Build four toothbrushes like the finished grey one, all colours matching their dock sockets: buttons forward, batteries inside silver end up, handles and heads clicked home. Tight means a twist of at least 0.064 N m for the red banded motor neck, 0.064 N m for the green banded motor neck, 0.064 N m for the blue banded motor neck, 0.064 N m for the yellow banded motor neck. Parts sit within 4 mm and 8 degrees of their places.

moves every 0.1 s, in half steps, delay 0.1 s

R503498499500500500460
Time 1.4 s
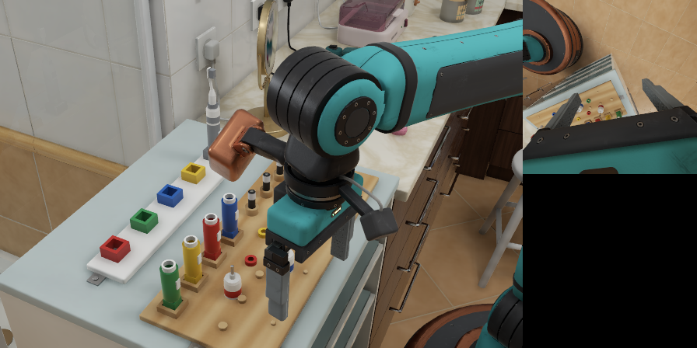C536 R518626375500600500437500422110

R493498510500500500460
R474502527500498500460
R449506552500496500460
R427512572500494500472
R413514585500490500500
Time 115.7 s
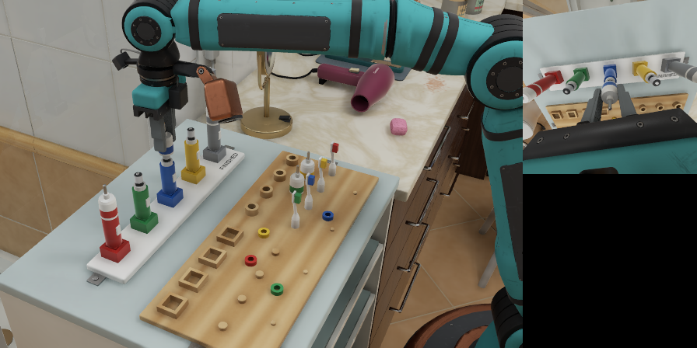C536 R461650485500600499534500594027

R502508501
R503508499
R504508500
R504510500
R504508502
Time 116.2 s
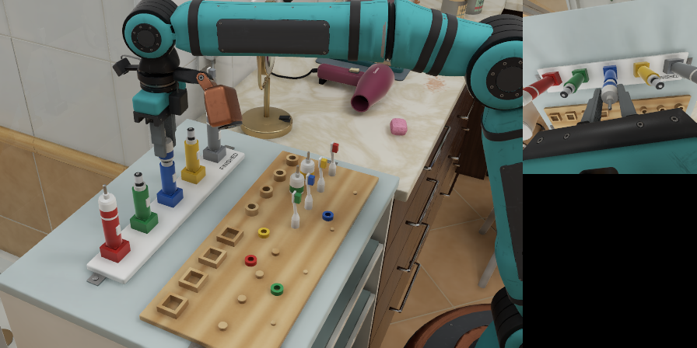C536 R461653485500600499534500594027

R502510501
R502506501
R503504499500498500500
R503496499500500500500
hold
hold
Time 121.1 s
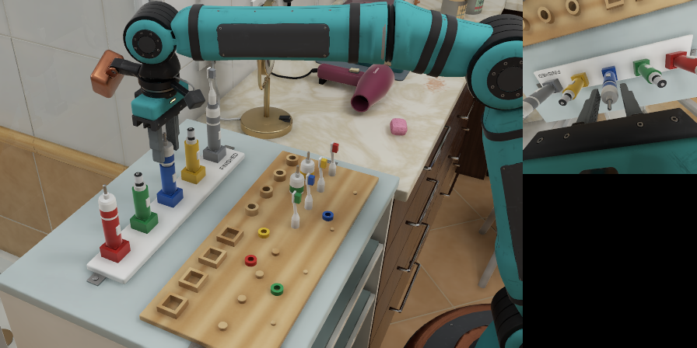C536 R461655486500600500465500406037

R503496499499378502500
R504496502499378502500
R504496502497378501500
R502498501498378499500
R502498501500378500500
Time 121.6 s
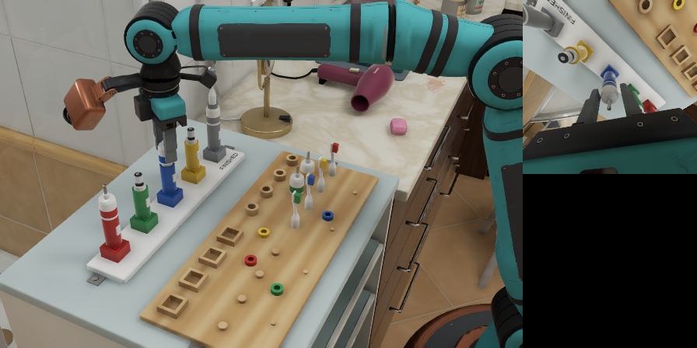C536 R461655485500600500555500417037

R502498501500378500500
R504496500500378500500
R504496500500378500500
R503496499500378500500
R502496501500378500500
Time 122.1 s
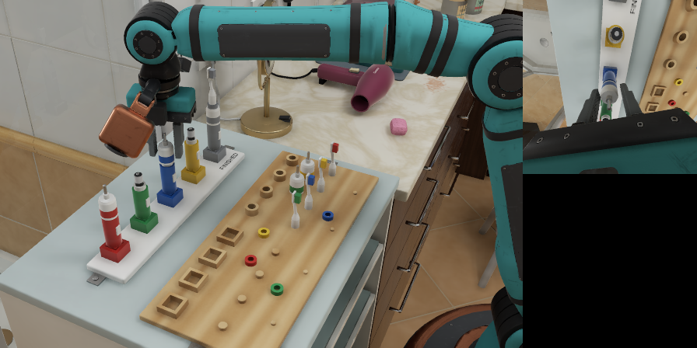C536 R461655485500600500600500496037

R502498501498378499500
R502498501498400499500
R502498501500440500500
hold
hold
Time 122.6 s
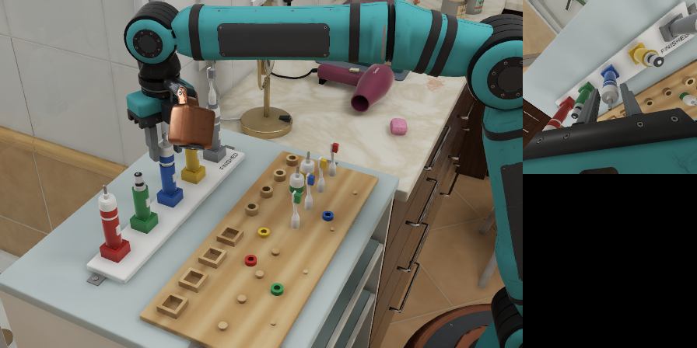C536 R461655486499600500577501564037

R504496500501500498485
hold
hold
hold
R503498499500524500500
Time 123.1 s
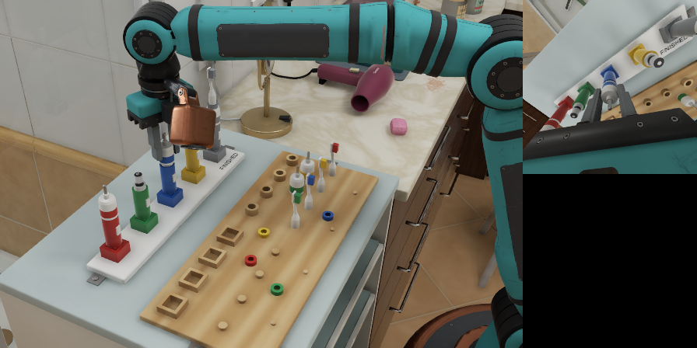C536 R461655486500600500576500565027

R503498499500564500494
R503498499500600500500
R503498499499618502500
R503498499499622502500
R503498499500622500500
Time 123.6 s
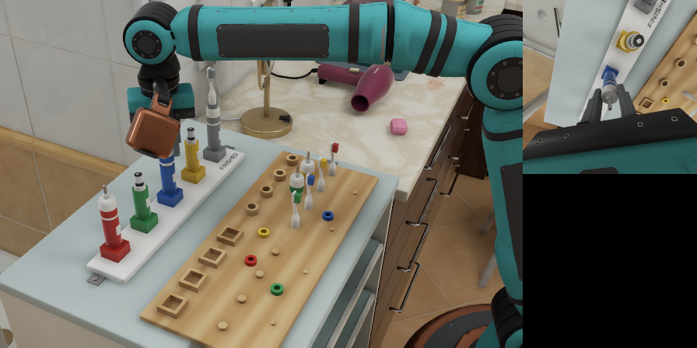C536 R461655486500600500599500511027

R503498499500622500500
R504498500500622500500
R504498500500622500500
R504498500500622500500
R503498499500624500500
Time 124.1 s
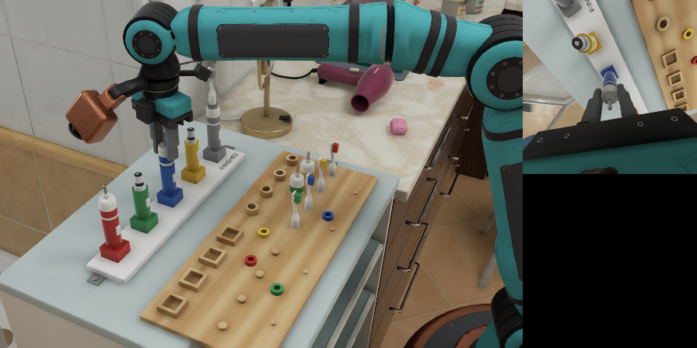C536 R461656486500600500567500426027

R503498499500624500500
R503498499500622500500
R504498500500622500500
R504498500500622500500
R503498499500622500500
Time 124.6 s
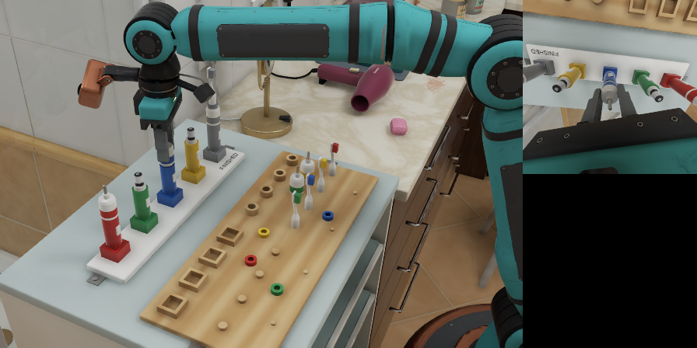C536 R461656486500600500478500402027

R503498499500622500500
R503498499500622500500
R503498499500624500500
R503498499500622500500
R503498499500600500500
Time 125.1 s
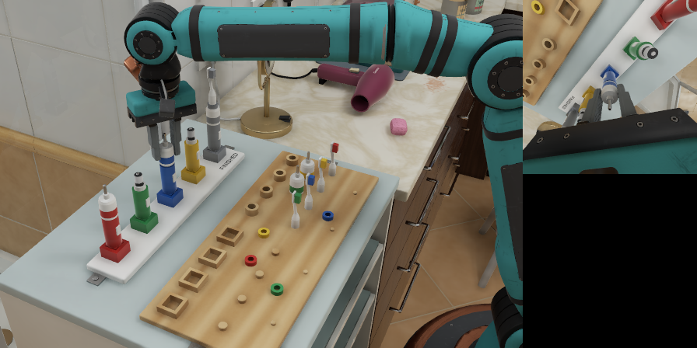C536 R461656486500600500408500461027

R503498499500560500500
hold
hold
hold
R503496499500500500510
hold
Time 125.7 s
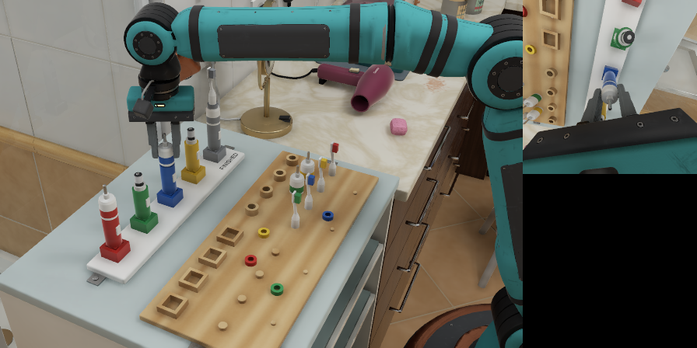C536 R461656486500600500400500496027

hold
hold
R504498502500492500500
R504498502500456500500
R504498500500416500500
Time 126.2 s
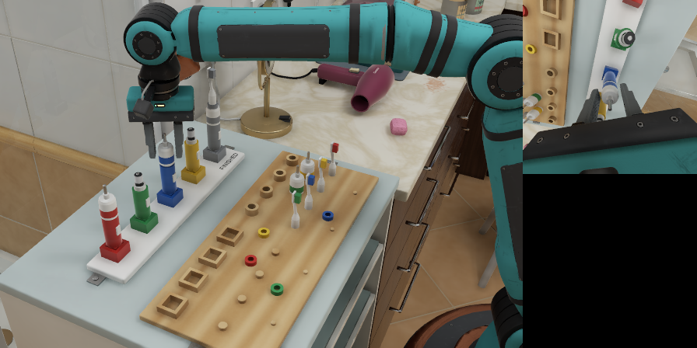C536 R461656486500600500400500494037

R503496499500388500500
R503496499500380500500
R502496501500378500500
R504498502499376502500
R504498502499376502500
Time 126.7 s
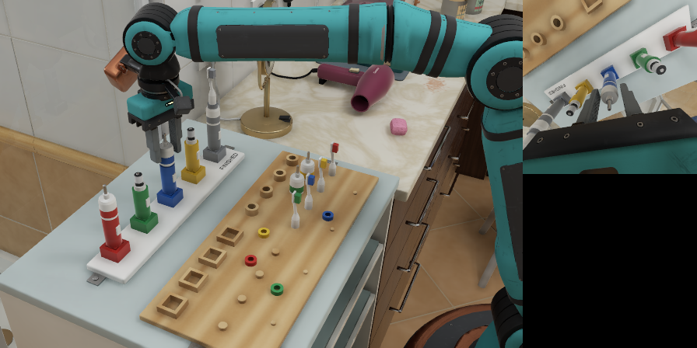C536 R461656486500600500439501421037

R504496500499378502500
R503496499500378500500
R503496499500378500500
R502498501500378500500
R502498501498378499500
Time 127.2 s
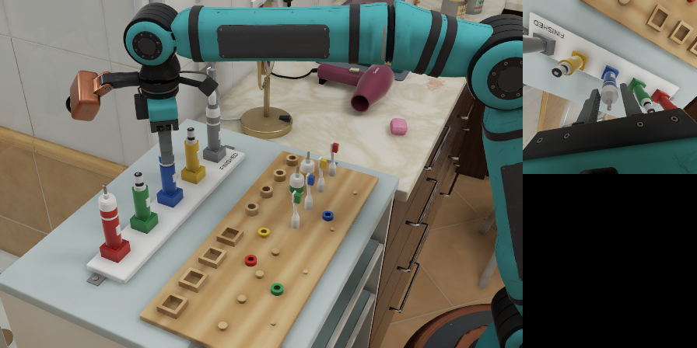C536 R461656485500600501530501404037

R502496501498378499500
R503496499498378499500
R504496500499378502500
R504496500499376502500
R504496502500376500500
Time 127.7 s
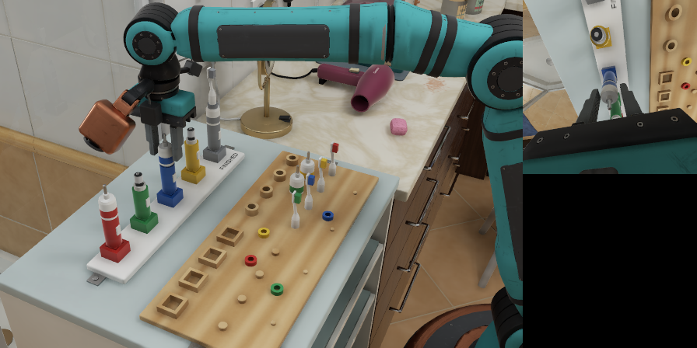C536 R461656485500600500595500468037

R502498501500378500500
R502498501501378498500
R503498499500384500500
R503496499500420500500
R503496499498460499500
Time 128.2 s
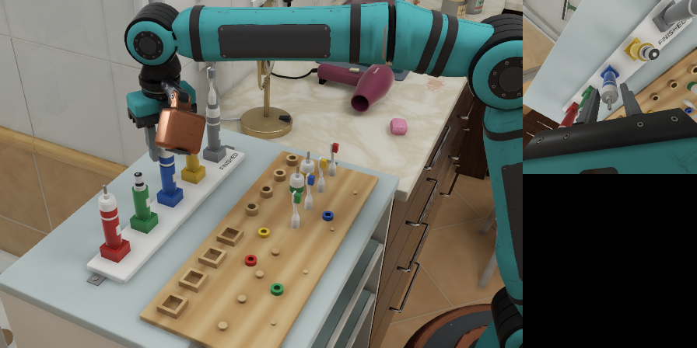C536 R461656486499600500582500557037

R502496501
R502498501501500498485
hold
hold
hold
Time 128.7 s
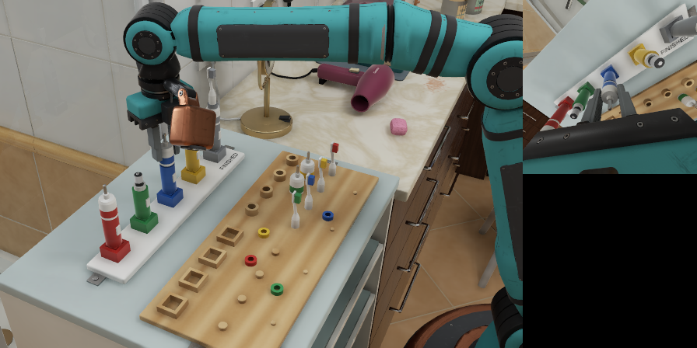C536 R461656486500600500576500565027

R503498499500508500500
R503498499500542500494
R503498499500582500500
R504498500500612500500
R504498500500620500500
R504498500500622500500
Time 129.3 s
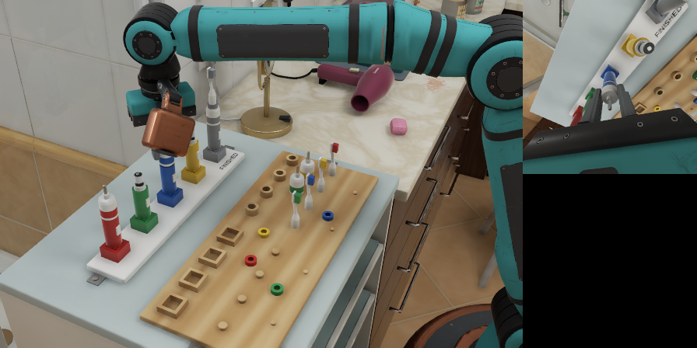C536 R461656486500600500596500529027

R503498499500622500500
R503498499500624500500
R503498499500622500500
R503498499500622500500
R503498499500622500500
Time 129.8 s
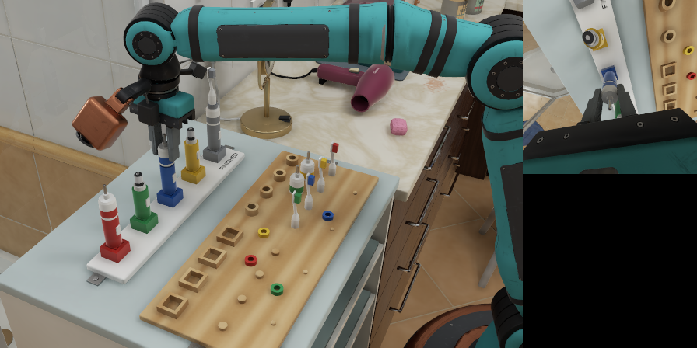C536 R461656486500600500579500439027

R503498499500624500500
R503498499500622500500
R503498499500622500500
R503498499500622500500
R503498499500622500500
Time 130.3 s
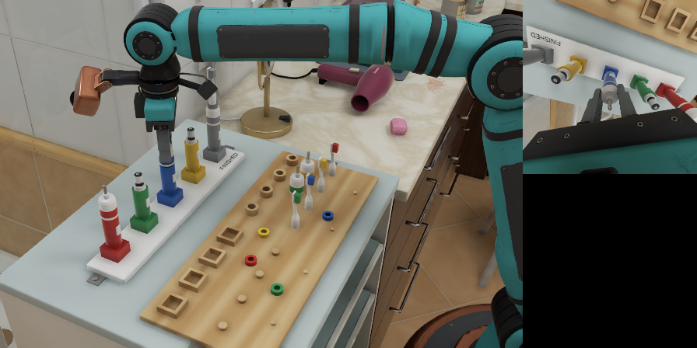C536 R461656486500600500497500400027

R503498499500622500500
R503498499500622500500
R503498499500624500500
R503498499500624500500
R503498499500616500500
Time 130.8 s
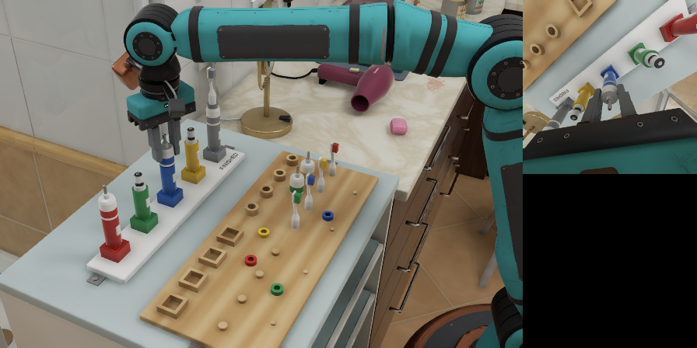C536 R461656486500600500417500444027

R503498499500580500500
hold
hold
hold
hold
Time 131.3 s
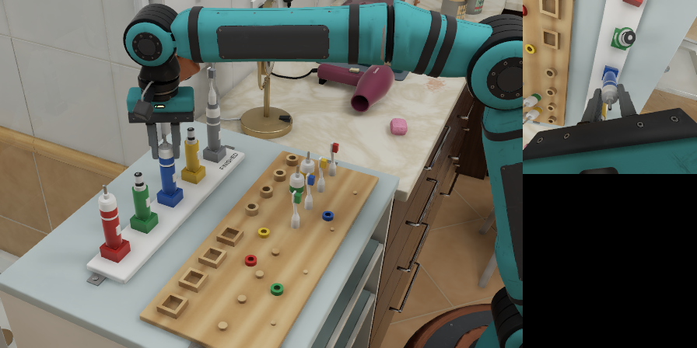C536 R461656486500600500400500495027

R503496499499500502510
hold
hold
R504498502
R504498502500478500500
R504498502500438500500
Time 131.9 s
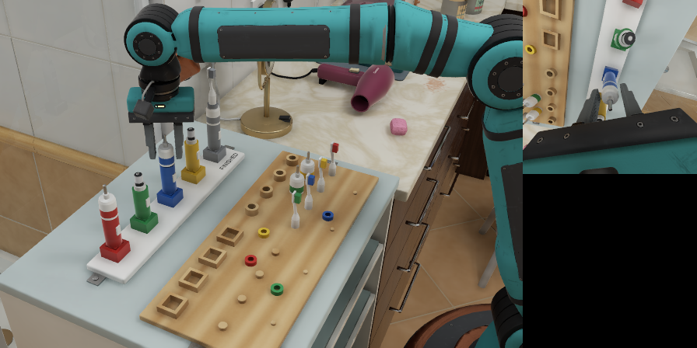C536 R461656485500600500400500495037

R503496499500400500500
R503496499500382500500
R503496499500378500500
R504496502500378500500
R504498502500376500500
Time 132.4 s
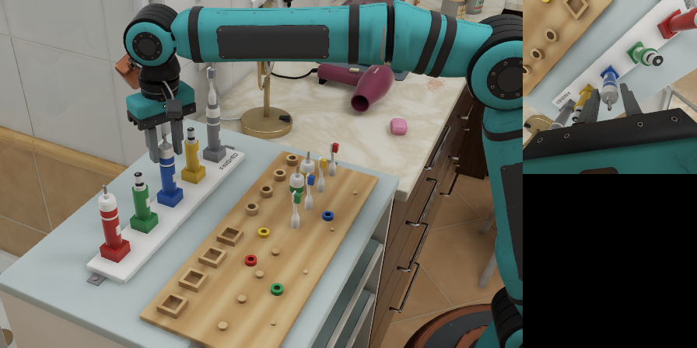C536 R461656485500600500425500433037

R502498501499376502500
R503498499499378502500
R503496499499378502500
R504496500500378500500
R502496501500378500500
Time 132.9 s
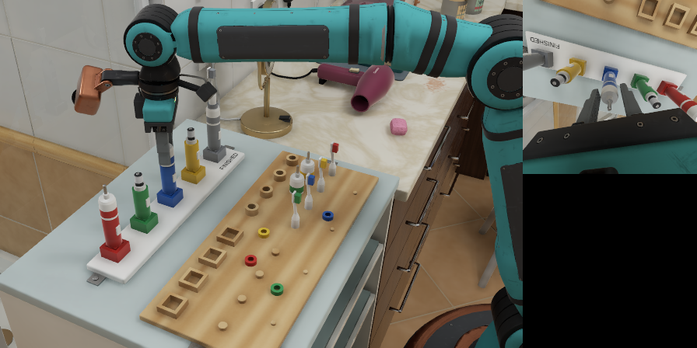C536 R461656485500600500511500401037

R502498501498378499500
R502496501498378499500
R504496502498378499500
R504496500499378502500
R503498499499378502500
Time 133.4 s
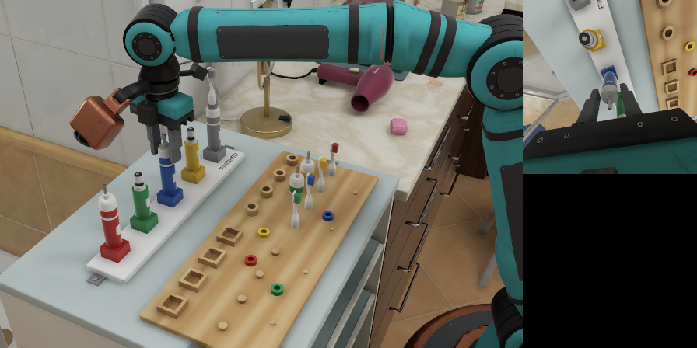C536 R461656486500600500587500451037

R503498499500378500500
R502498501500378500500
R502496501501376498500
R502496501500400500500
R503496499500440500500
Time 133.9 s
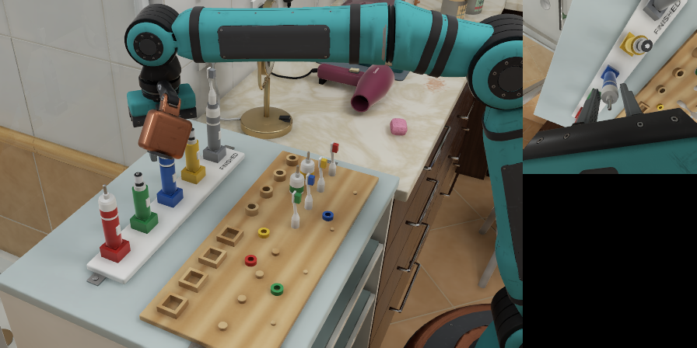C536 R461656486499600500591500542037

hold
hold
R502498501501500498485
hold
hold
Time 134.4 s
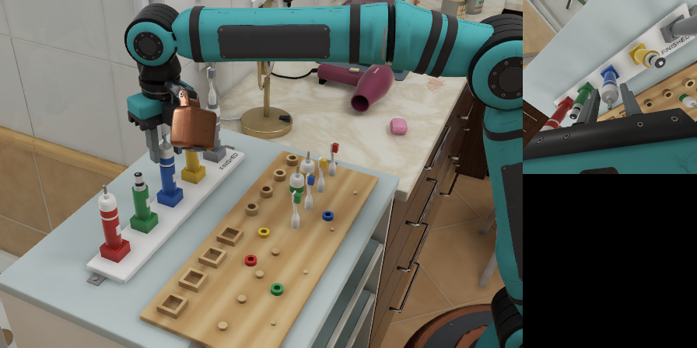C536 R461656486500600500576500565031

hold
R504498502500524500500
R504498502500564500495
R504498502500602500500
R503498499500620500500
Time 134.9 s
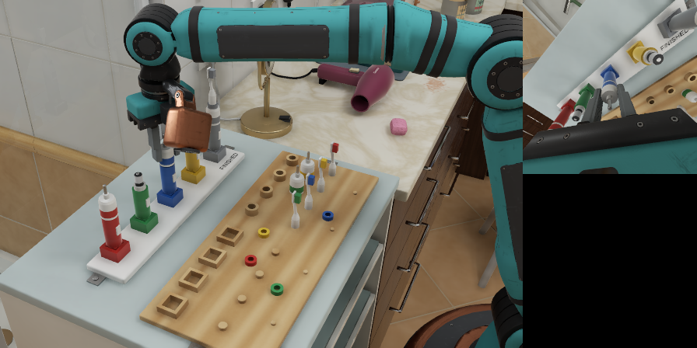C536 R461656486500600500584500554026

R503498499500624500500
R503498499500622500500
R504498500500622500500
R504498500500622500500
R504498500500624500500
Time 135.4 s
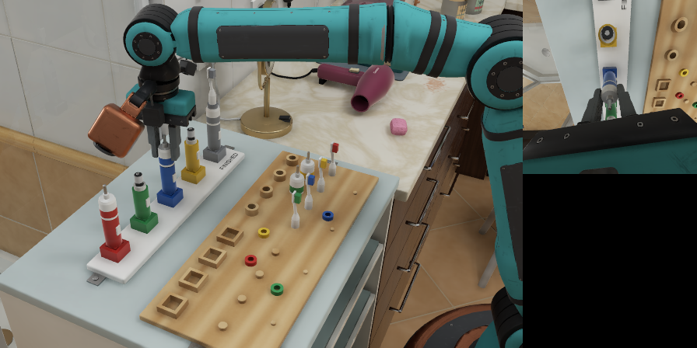C536 R461656486500600500593500464026

R504498500500624500500
R504498500500624500500
R504498500500622500500
R504498500500622500500
R504498500500622500500
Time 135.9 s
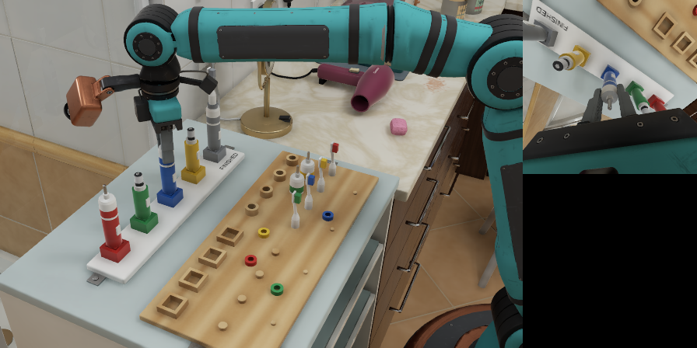C536 R461656486500600500524500403026

R504498500500624500500
R504498500500624500500
R503498499500624500500
R503498499500622500500
R503498499500614500500
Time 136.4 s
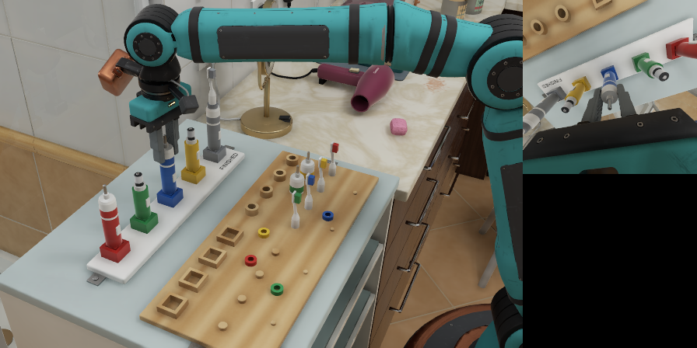C536 R461657486500600500435500424026

R503498499500600500500
R503498499500580500500
R503498499500560500500
R503498499500540500500
hold
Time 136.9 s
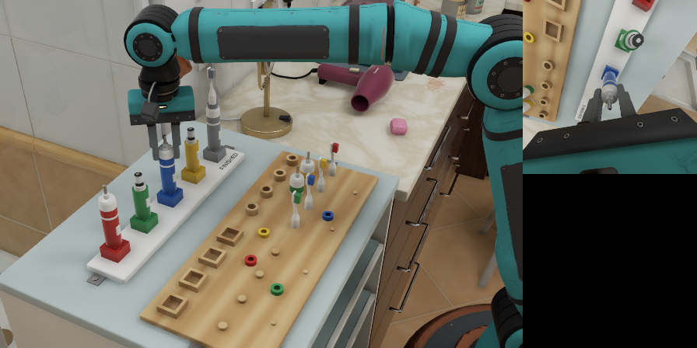C536 R461657486500600500401500487026

hold
hold
hold
R503498499500502500514
hold
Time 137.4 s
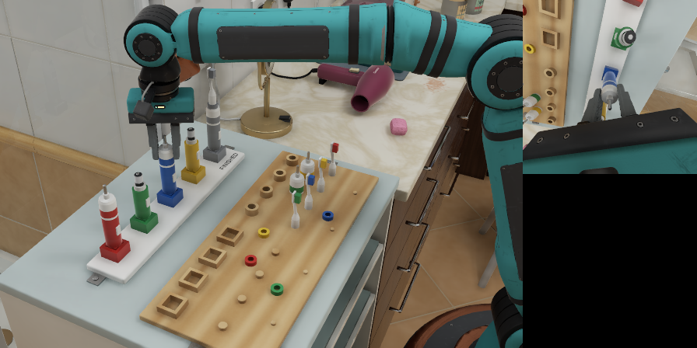C536 R461657486500600500400500495030

hold
hold
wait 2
R504484502
R504462500
R504432500499498502500
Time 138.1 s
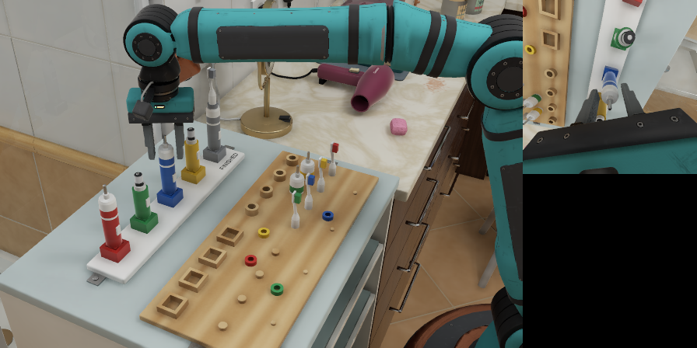C536 R461656486500600500400500496040

R504410500499494502500
R518408505500478500500
R542428514500454500500
R576456523500428500500
R605480532500408500500
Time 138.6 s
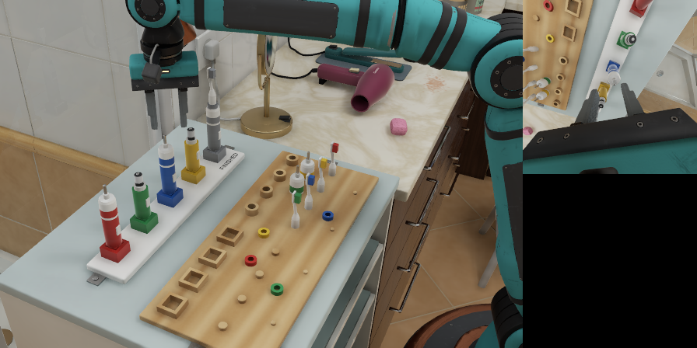C536 R465640487500600500402500479040

R622498535500398500500
R626514537500392500500
R626524537500392500500
R625530538500392500500
R623534537500392500500
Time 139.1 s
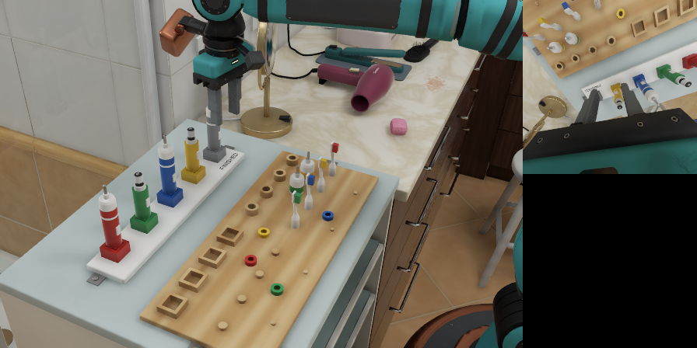C536 R491641495500600500447500415040

R623538537500392500500
R620546536500392500500
R617552536500392500500
R607558533500396500500
R594564528500402500500
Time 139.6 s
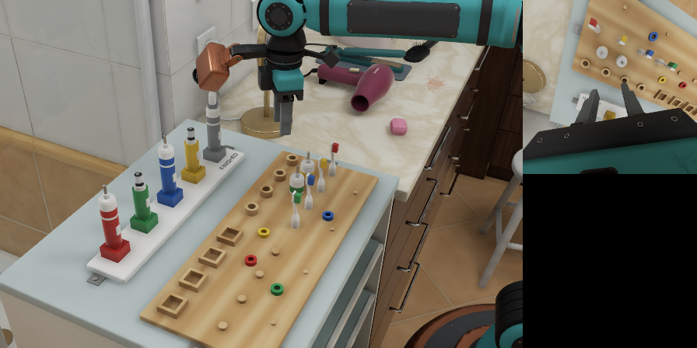C536 R517652503500600500527500404040

R571564520500420500500
R542556511500444500500
R519538503500470500500
hold
R503504499
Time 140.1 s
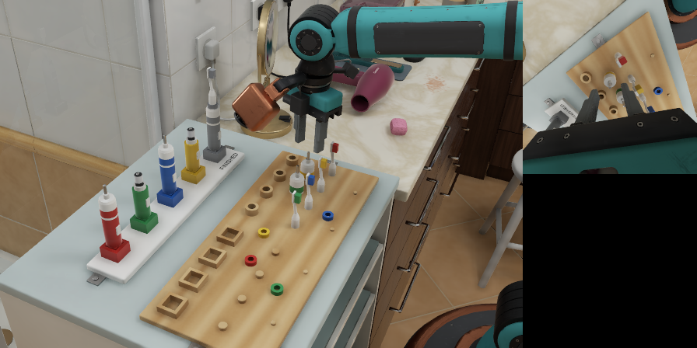C536 R528664507500600500569500428040

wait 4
R501498498
hold
hold
hold
R500514500
R500532500
R501554498
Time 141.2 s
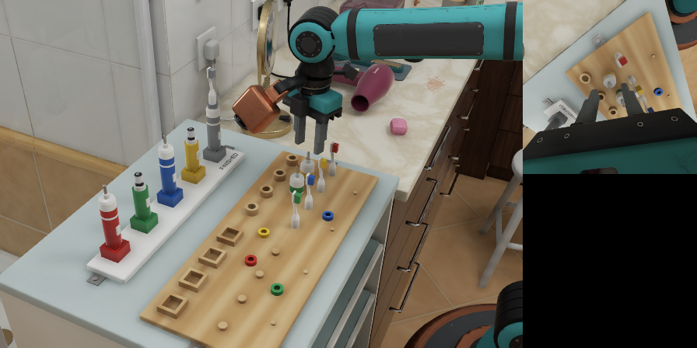C536 R528665507500600500569500428040

R503562499
R503554499
R503542499
R503524499
R503514499
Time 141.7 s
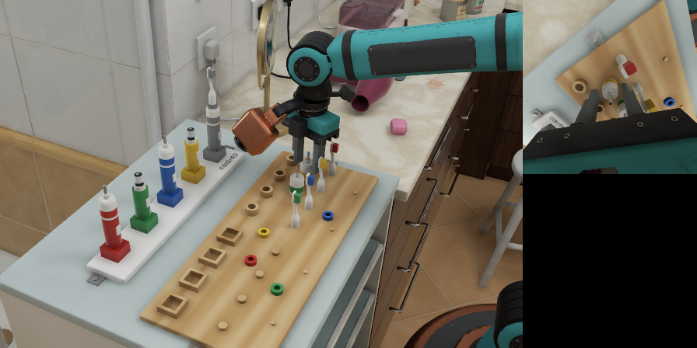C536 R528677507500600500569500428040

hold
hold
hold
R501498498500500500460
hold
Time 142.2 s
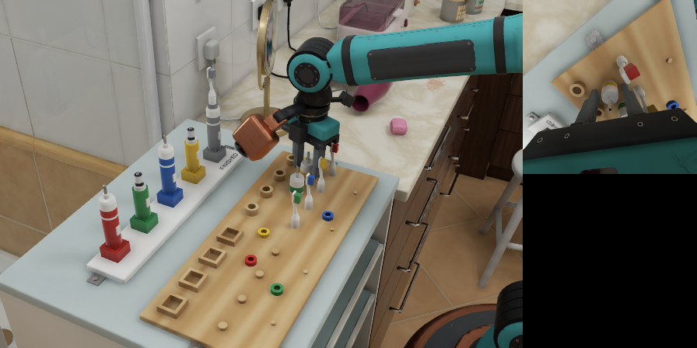C536 R528679507500600500569500428040

hold
hold
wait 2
R496480500500488500500
R487460500500474500500
R460438499500448500500
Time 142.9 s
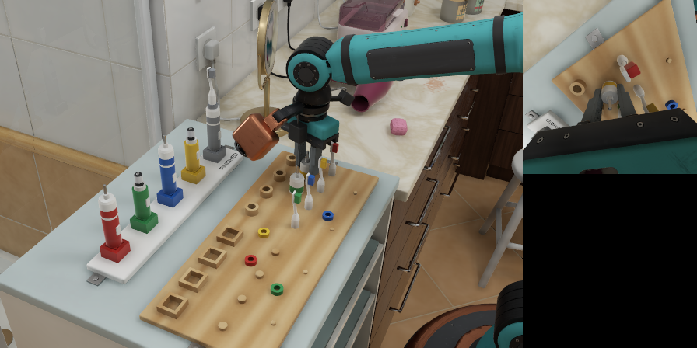C536 R527677507500600500572500430026

R433428498500424500500
R408426498500408500500
R399430497500400500500
R394434497500400500500
R393436496500398500500
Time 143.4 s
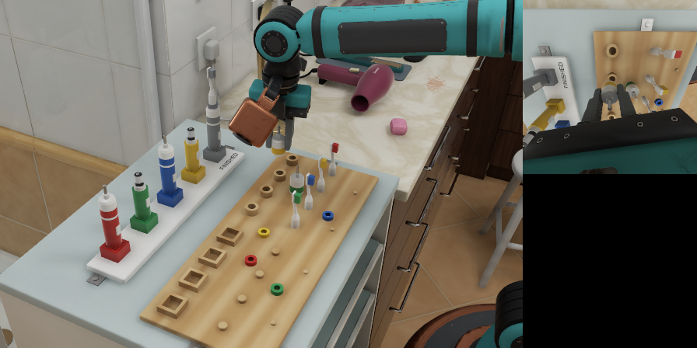C536 R511663506500600500599500485026

R393438496500398500500
R391440495500398500500
R388444496500398500500
R390450497500402500500
R397462496500410500500
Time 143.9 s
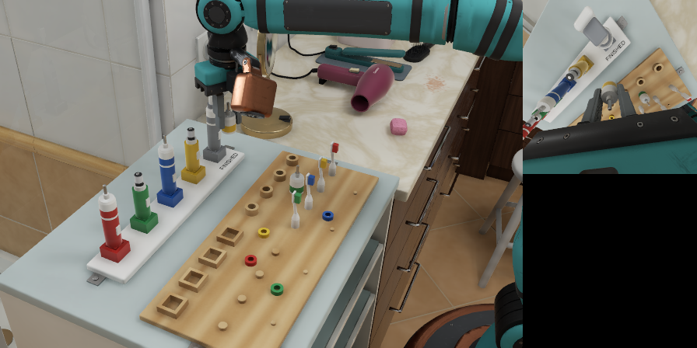C536 R486649505500600500580500560026

R412474498499424502500
R442494498499446502500
R468510501499468502500
R489512499502486501500
hold
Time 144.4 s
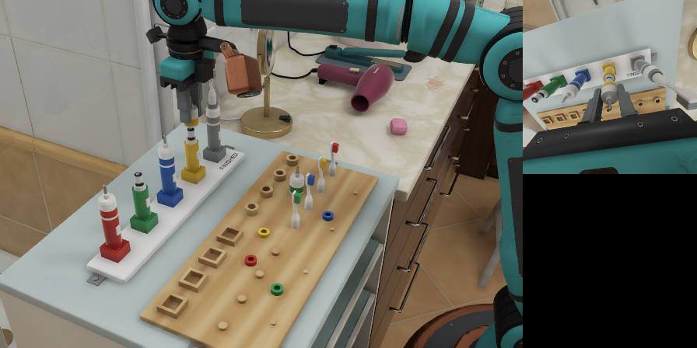C536 R471647505500600500545500589026

hold
hold
hold
hold
R504498502
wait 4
R502500501
R502506501
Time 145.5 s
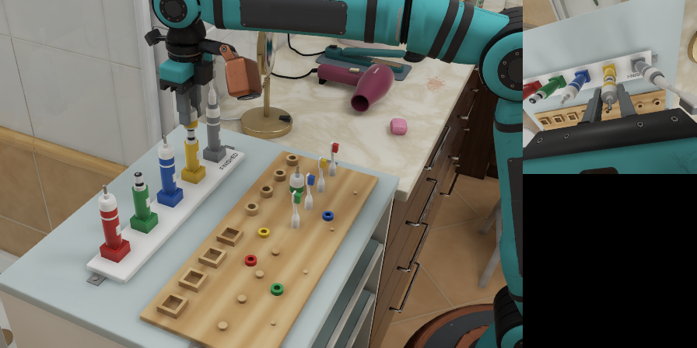C536 R470648505500600500544500590026

R504510500
R504512500
R504510500
R503510499
R503510499
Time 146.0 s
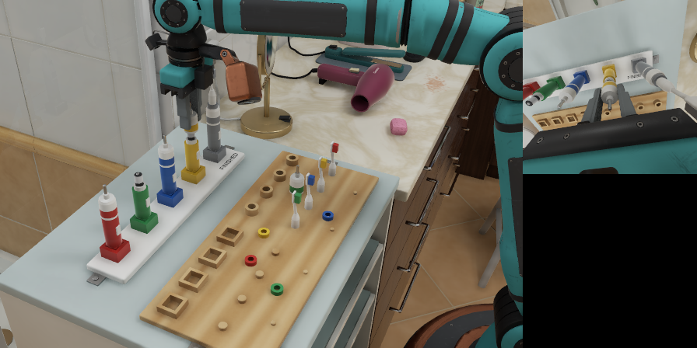C536 R471650505500600500544500590026

R503510499
R502510501
R502512501
R502512501
R503510499
